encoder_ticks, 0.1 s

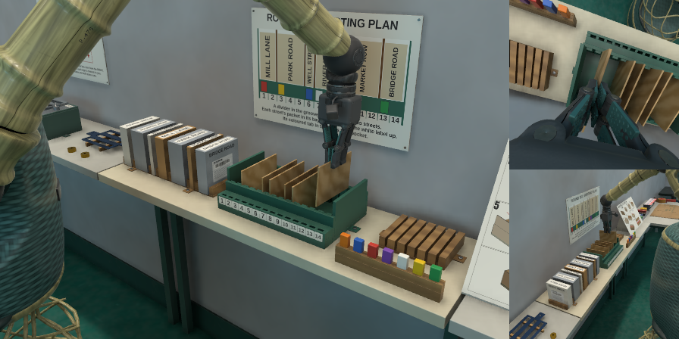R joints 141 0 16 90 -13 -56 -10, 797 -83 165, -5 -3 -100, -52 86 0, 3. Torso joints 509. Base. Camera 294 -976 585, 30 87 -40, 94 -33 -3
3649,2044,2230,3067,1900,1409,1929,3,509,0,0,2048

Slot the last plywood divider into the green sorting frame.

3646,2042,2229,3069,1899,1420,1931,0,509,0,0,2048
